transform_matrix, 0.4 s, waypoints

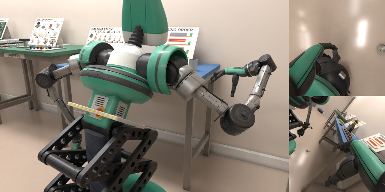R 462 -310 749, 0 43 -90, 0 90 43, 96, tips 15 -12 123, 21 106 124, 4 106 125, -13 107 122, -28 104 102. L 151 378 249, 41 -49 -77, 62 -46 63, 0, tips 33 -78 95, 29 -110 121, 5 -40 64, -9 -38 58, -22 -38 54. Base. Camera -621 -674 1049, 76 58 -30, 61 -79 -1
right matrix: -1.000 -0.001 0.000 0.462 -0.001 0.903 0.429 -0.310 -0.001 0.429 -0.903 0.749; gripper: 0.096; thumb: 0.015 -0.012 0.123; index: 0.021 0.106 0.124; middle: 0.004 0.106 0.125; ring: -0.013 0.107 0.122; little: -0.028 0.104 0.102
left matrix: 0.665 0.624 0.409 0.151 0.737 -0.462 -0.493 0.378 -0.119 0.630 -0.768 0.249; gripper: 0.000; thumb: 0.033 -0.078 0.095; index: 0.029 -0.110 0.121; middle: 0.005 -0.040 0.064; ring: -0.009 -0.038 0.058; little: -0.022 -0.038 0.054
base: 0.000 0.000 0.000

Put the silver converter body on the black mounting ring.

right matrix: -1.000 -0.003 -0.002 0.463 -0.004 0.905 0.426 -0.311 0.000 0.426 -0.905 0.748
left matrix: 0.669 0.621 0.408 0.151 0.733 -0.462 -0.499 0.378 -0.121 0.633 -0.764 0.249; thumb: 0.033 -0.079 0.094
base: 0.072 -0.001 0.000
